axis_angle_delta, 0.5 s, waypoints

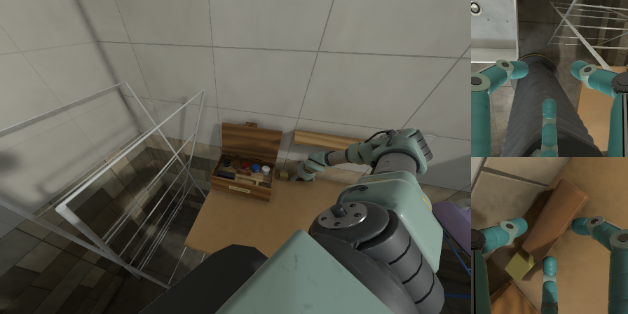R 329 -700 40, 30 -32 -90, -68 59 -44, 57, tips 0 -36 146, 31 18 146, -31 18 147. L 332 298 516, 26 0 -97, 91 -34 24, 55, tips 0 35 147, 30 -18 147, -31 -18 147. Base. Head -38 42. Camera 90 -53 719, 58 -46 -67, -61 -79 0

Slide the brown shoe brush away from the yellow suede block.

right position: 0.2 -0.2 -1.4; rotation: 0.72 0.07 -0.69 0.8; gripper: 5.6; thumb: 0.0 0.1 0.1; index: 0.0 0.0 0.0; middle: 0.0 0.0 0.0
left rotation: 0.29 -0.96 -0.03 0.4; gripper: 5.5; thumb: 0.0 0.0 0.0; index: 0.0 0.0 0.0; middle: 0.0 0.0 0.0
base: 0.0 0.0 0.0
